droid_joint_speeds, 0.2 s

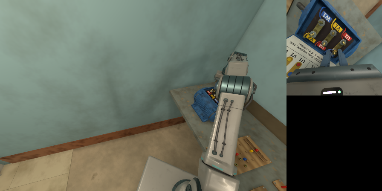R joints -1 56 -21 48 17 79 172, 736 -84 210, 0 0 -100, 12 99 0, 22. Torso joints 545. Base. Camera -2 181 748, 64 26 -73, 38 -92 0

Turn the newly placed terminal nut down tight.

[0.05, -0.04, 0.15, 0.04, -0.14, -0.04, -0.82, 0.80, 0.000, 0.000, 0.000, 0.00]
